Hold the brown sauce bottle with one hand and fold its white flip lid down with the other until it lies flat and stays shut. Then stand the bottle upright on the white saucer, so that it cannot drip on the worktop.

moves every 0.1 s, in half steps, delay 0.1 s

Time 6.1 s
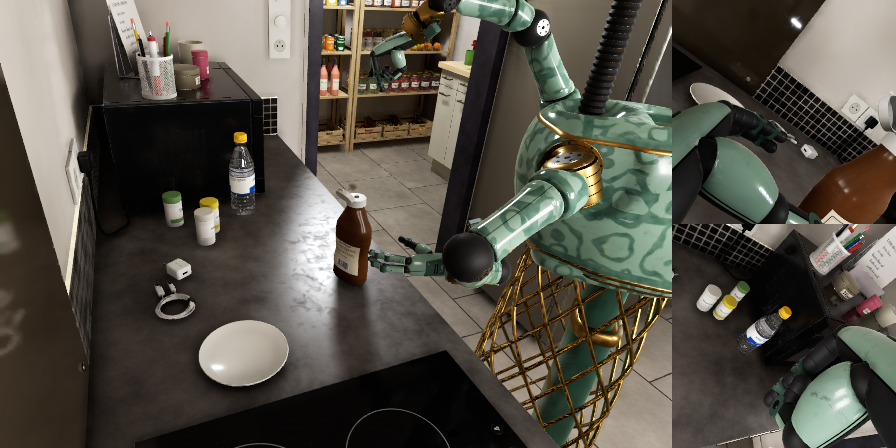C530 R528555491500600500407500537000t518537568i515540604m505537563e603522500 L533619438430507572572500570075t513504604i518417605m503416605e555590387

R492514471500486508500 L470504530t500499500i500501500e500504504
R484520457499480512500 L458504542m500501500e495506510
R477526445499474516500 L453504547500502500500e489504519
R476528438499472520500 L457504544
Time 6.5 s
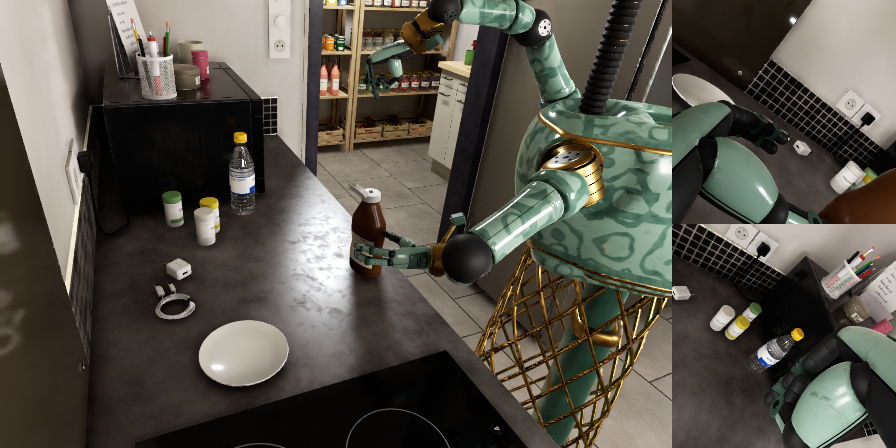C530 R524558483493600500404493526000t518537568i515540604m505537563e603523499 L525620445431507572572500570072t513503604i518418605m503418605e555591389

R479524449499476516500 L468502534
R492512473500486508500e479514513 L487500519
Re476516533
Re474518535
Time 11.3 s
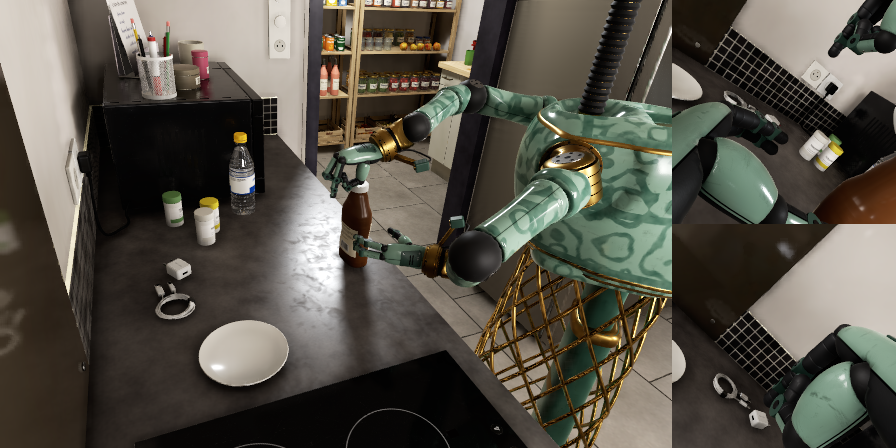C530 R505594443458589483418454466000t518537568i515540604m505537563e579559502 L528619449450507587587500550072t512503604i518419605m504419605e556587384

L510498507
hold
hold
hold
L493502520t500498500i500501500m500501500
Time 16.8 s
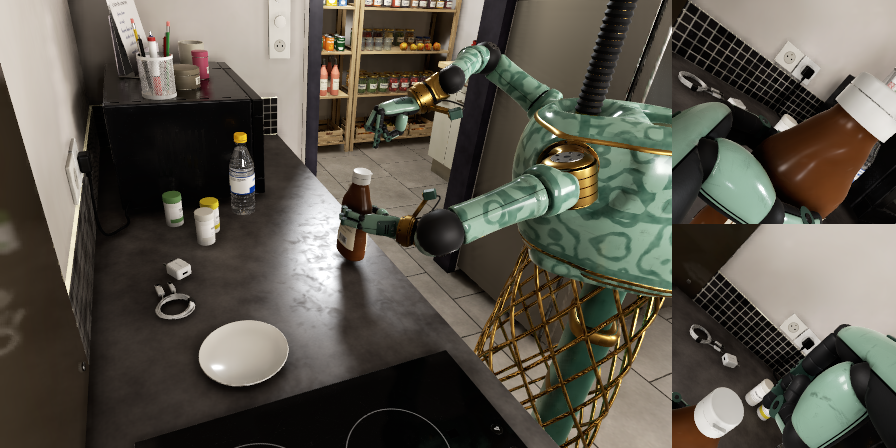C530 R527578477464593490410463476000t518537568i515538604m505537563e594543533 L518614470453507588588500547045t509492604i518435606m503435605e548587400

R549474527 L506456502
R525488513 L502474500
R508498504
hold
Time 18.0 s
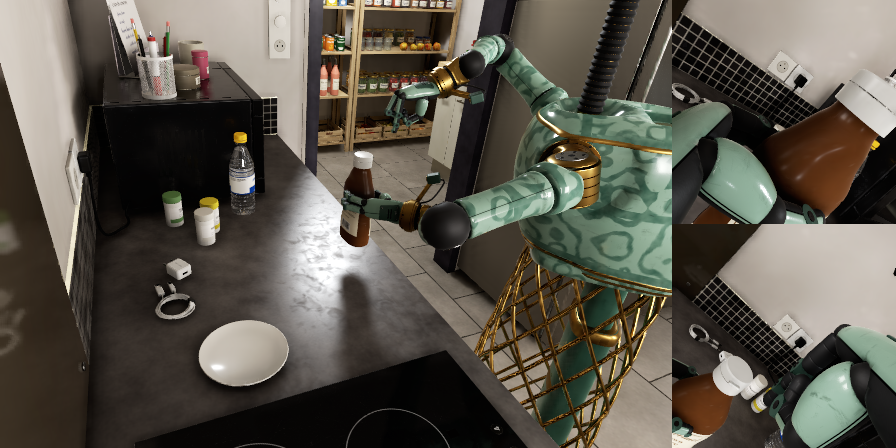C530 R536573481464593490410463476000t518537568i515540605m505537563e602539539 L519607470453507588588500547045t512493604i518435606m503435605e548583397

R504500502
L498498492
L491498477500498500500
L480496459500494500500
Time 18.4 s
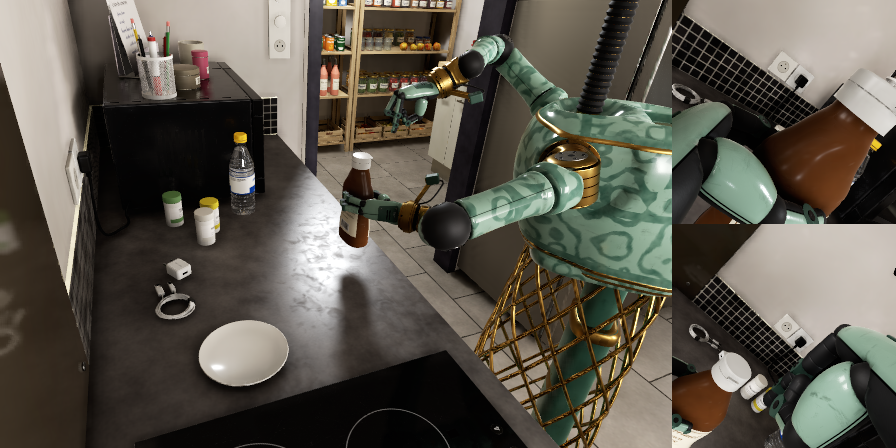C530 R536573481464593490410463476000t518537568i515540605m505537563e602539539 L517607468453507588588500547045t512493604i518435606m503435605e549582395

L467496440500490500500
L460498426500490500500
L457498419500488500500
L455498417500488500500
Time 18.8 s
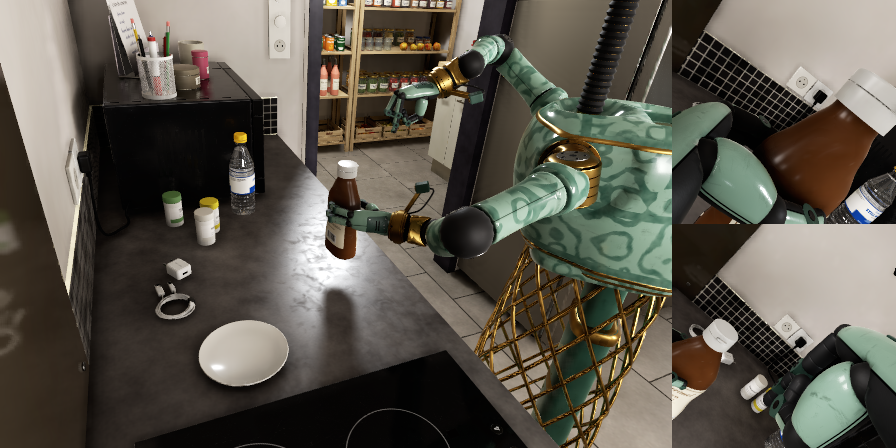C530 R536573481464593490410463476000t518537568i515540605m505537563e602539539 L508607452446507584584500554045t512493604i518435606m503435605e555578383

L453496417500488502500
L455496417500488502500
L455496417500486500500
L455496417500486500500
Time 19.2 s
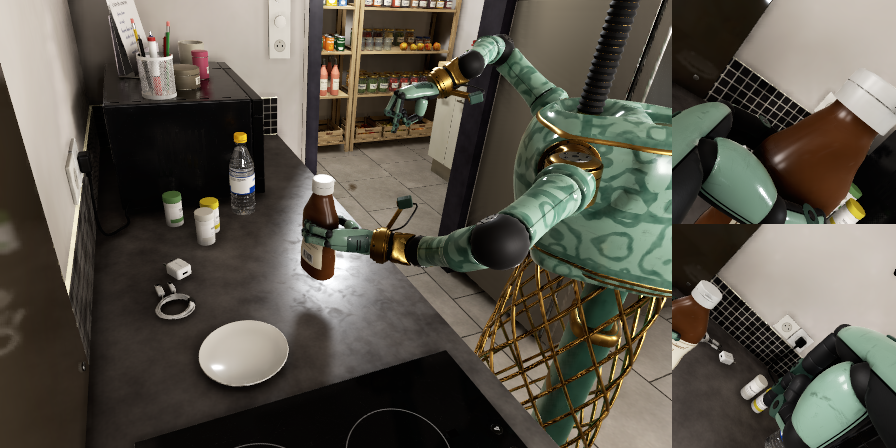C530 R536573481464593490410463476000t518537568i515540605m505537563e603539539 L496607433439507579579500561045t512493604i518435606m503435605e562575374

L455496417500488500500
L455496417500488500500
L455496417498488500500
L453496417498486500500
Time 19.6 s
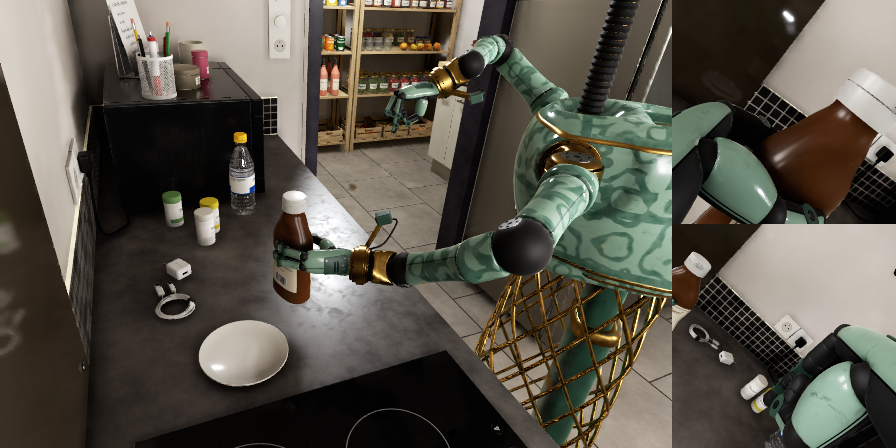C530 R536573481464593490410463476000t518537568i515540605m505537563e603539539 L485607414433507574574500568045t512493604i518435606m503435605e566574371

L453496417500486500500
L456500423500488502500
L462510430500490502500
L471518446500494500500
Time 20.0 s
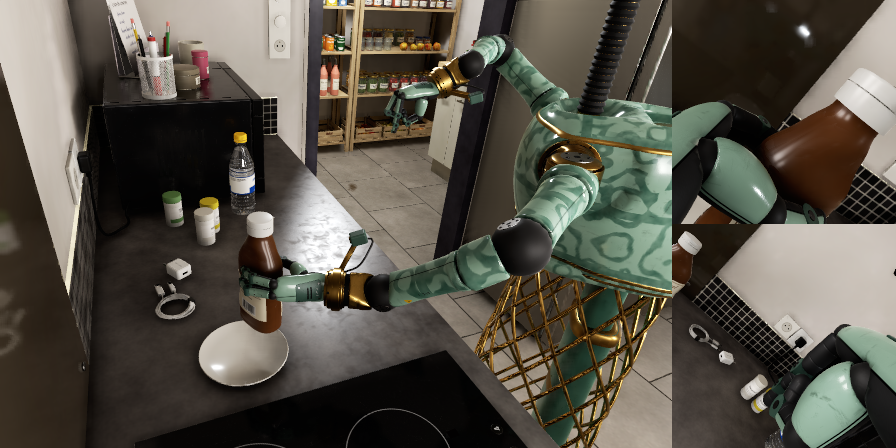C530 R536573481464593490410463476000t518537568i515540605m505537563e603539540 L474608396427507568568500574045t512493604i518435606m503435605e564574373

L482522467e477524525
L493516486
hold
hold
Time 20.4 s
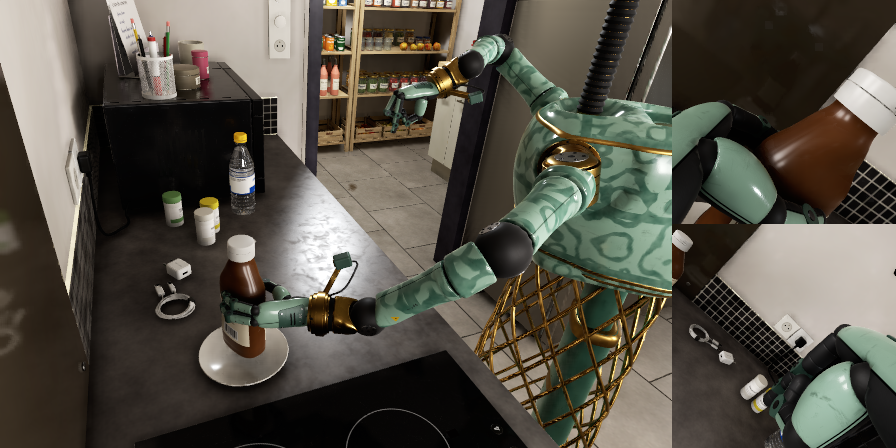C530 R535573481464593490410463476000t518537568i515540605m505537563e603539540 L470613390426507567567500574045t512493604i518435606m503435605e562577375

L508494504
hold
L506496502
hold
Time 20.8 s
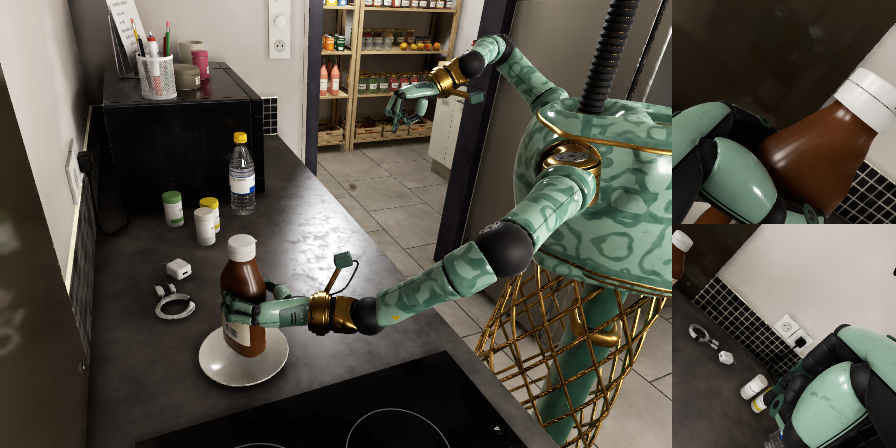C530 R536573481464593490410463476000t518537568i515540605m505537563e603539540 L471612391426507567567500574045t512493604i518435606m503435605e562577375

hold
L508494502
hold
hold
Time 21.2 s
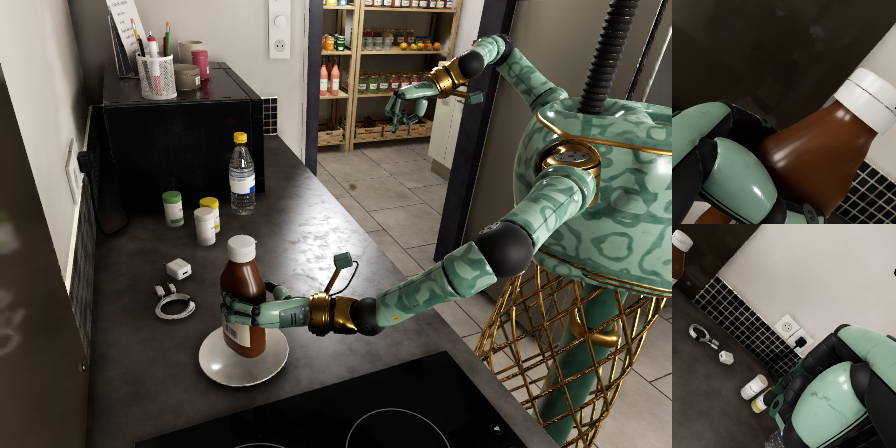C530 R535573481464593490410463476000t518537568i515540605m505537563e603539540 L471613391426507567567500574045t512493604i518435606m503435605e562577375

hold
L504506502
L504518502
L504520504
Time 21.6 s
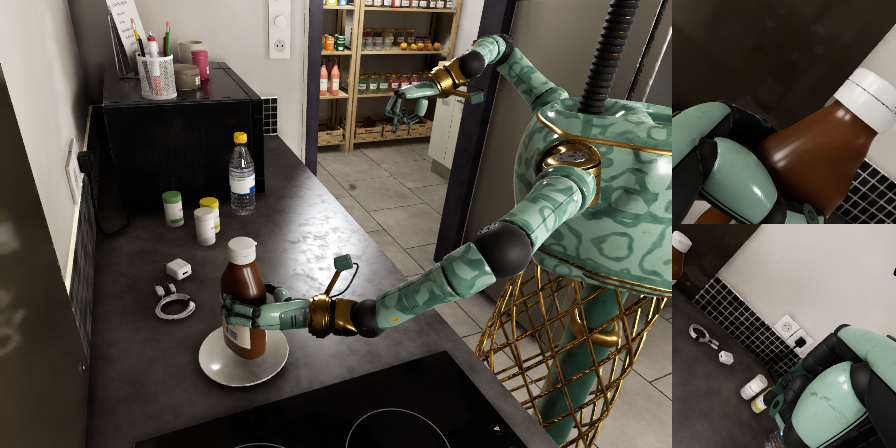C530 R536573481464593490410463476000t518537568i515540605m505537563e603539540 L471615390426507567567500574045t512493604i518435606m503435605e561579376

L504516504
L506514504
L506510502
hold
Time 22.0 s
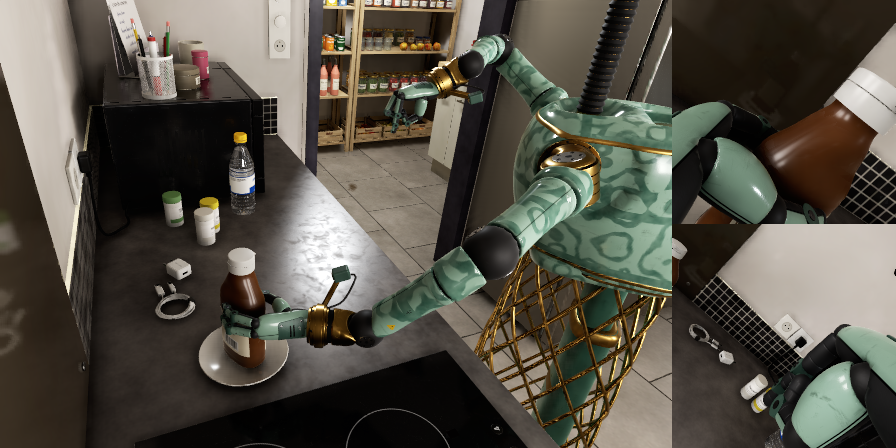C530 R535573481464593490410463476000t518537568i515540605m505537563e603539540 L470619391426507567567500574045t512493604i518435606m503435605e559581378

L508498502
hold
hold
Lt502482498i499512498m501506498
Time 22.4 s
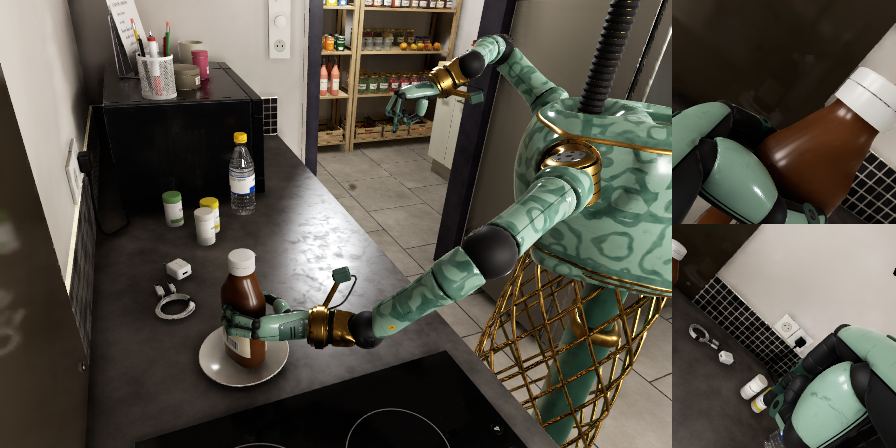C530 R536573481464593490410463476000t518537568i515540605m505537563e603539540 L470619391426507567567500574045t513493605i518435606m503435605e559581379

Lt501494500i500504500m500502500
L506496502t500501500i500499500m500499500
Lt500502500i500498500m500498500
Lt500503500i500497500m500497500
L506494500t500504500i500496500m500496500
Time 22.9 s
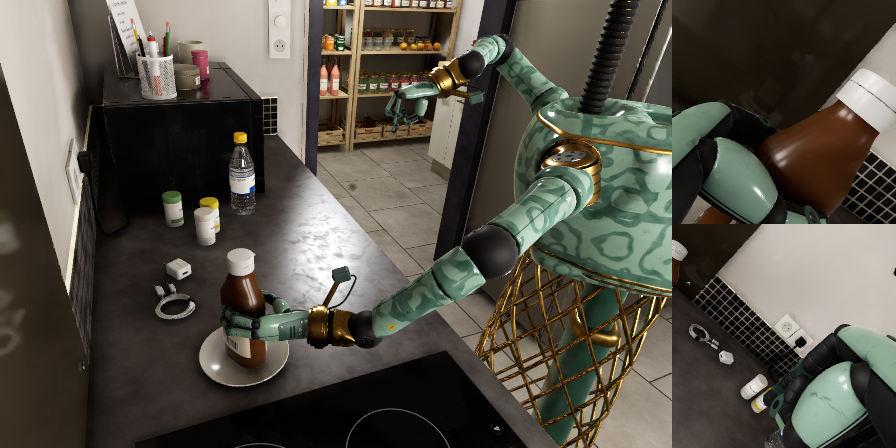C530 R536573481464593490410463476000t518537568i515540605m505537563e603539539 L470619391426507567567500574050t513495605i518433606m503433606e559581379

L514492495t500510500i500487500m500487500
L523488487t500513499i500485500m500483500
L531482476t500508499i500487499
L540476468t500503500i500493499
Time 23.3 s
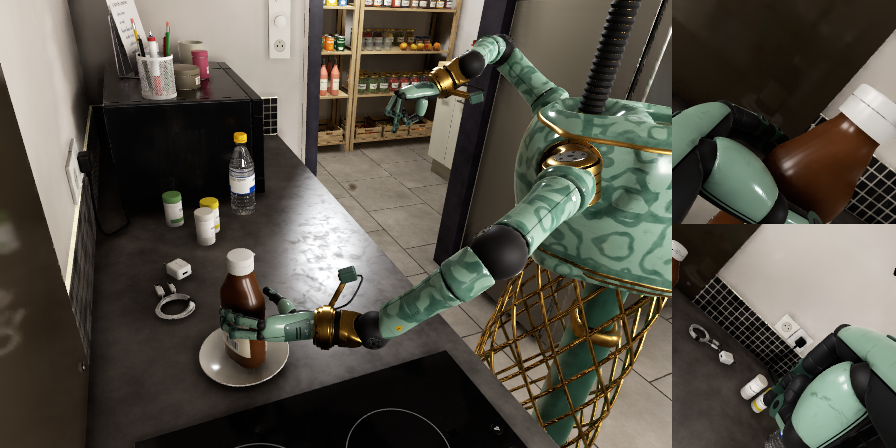C530 R536573481464593490410463476000t518537568i515540605m505537563e603539539 L473617388426507567567500574075t513506604i518419606m503419606e561580377

L548470463
L552468461
L548470463
L542474468
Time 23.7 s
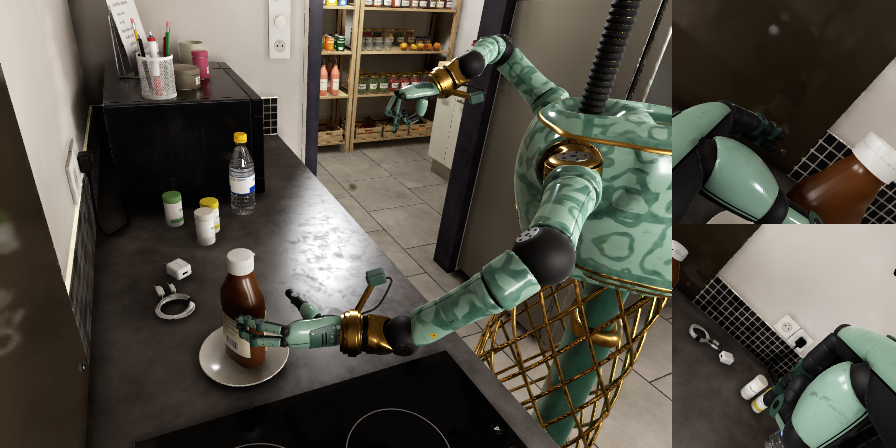C530 R536573481464593490410463476000t518537568i515540605m505537563e602539539 L483611379426507567567500574080t513507604i518414605m503415606e571575368

L531478478
L521486487
L512492495
hold
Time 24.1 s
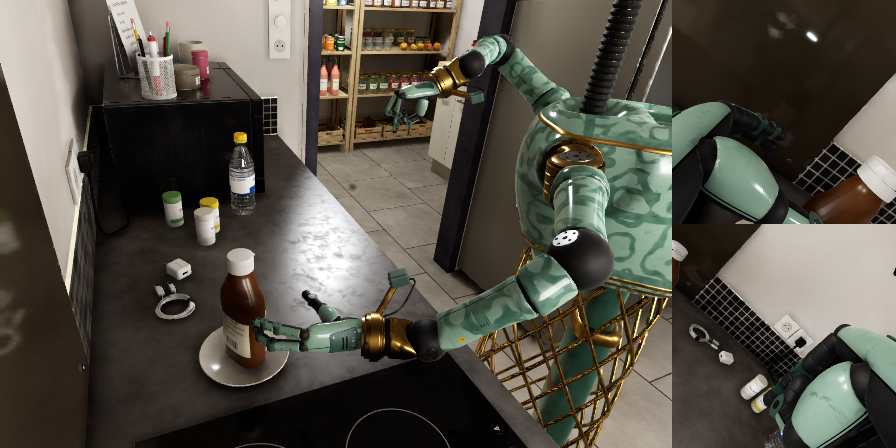C530 R536573481464593490410463476000t518537568i515540605m505537563e602540540 L489607374426507567567500574080t513507604i518414605m503415606e579573363

hold
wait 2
L504498500
hold
hold
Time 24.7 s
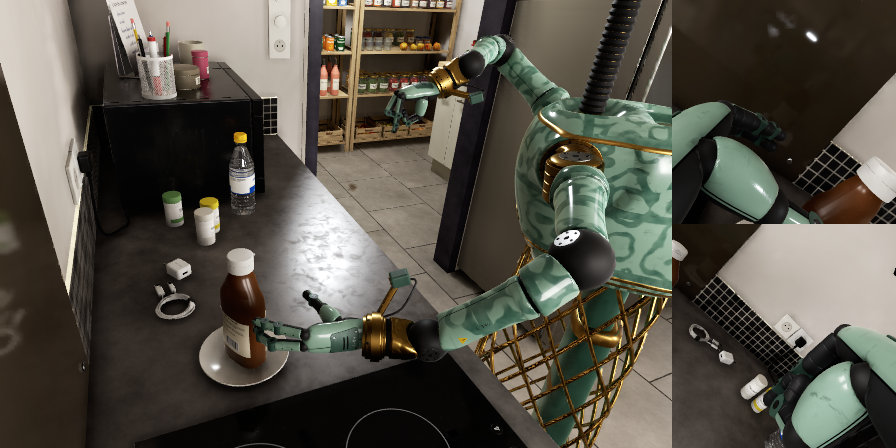C530 R536573481464593490410463476000t518537568i515540605m505537563e602539540 L489607374426507567567500574080t513507604i518414605m503415606e580573363

hold
hold
hold
hold
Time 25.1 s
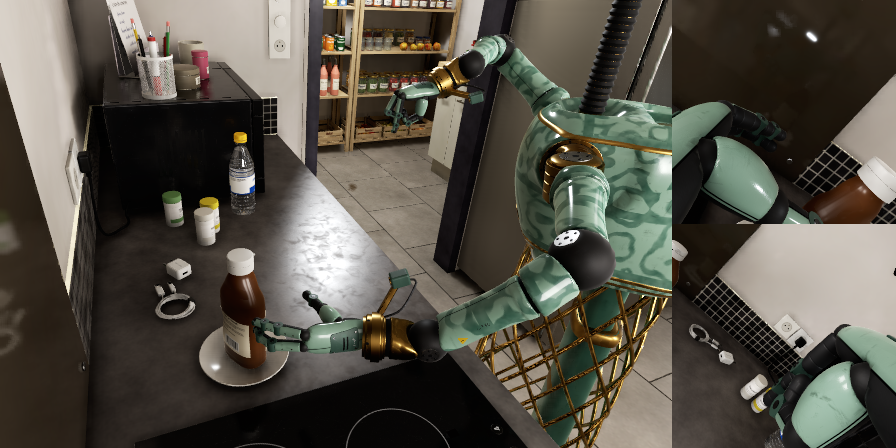C530 R536573481464593490410463476000t518537568i515540605m505537563e602539540 L489607374426507567567500574080t513507604i518414605m503415606e579573363

hold
hold
hold
hold
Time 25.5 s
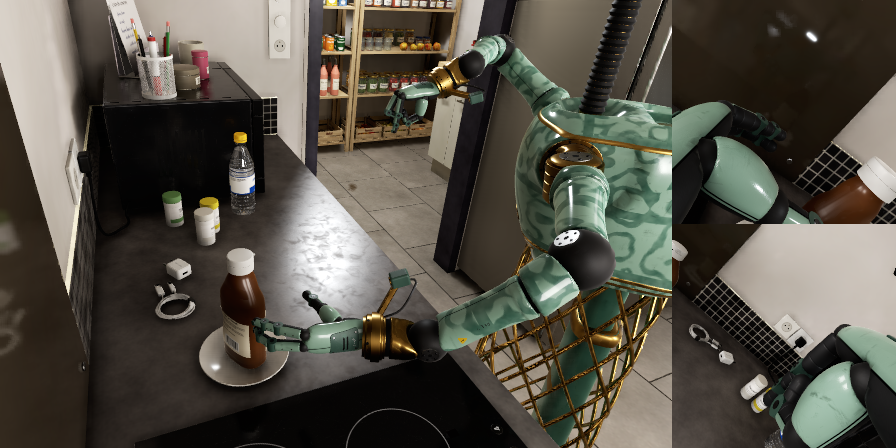C530 R536573481464593490410463476000t518537568i515540605m505537563e602539539 L489607374426507567567500574080t513507604i518414605m503415606e579573363

done
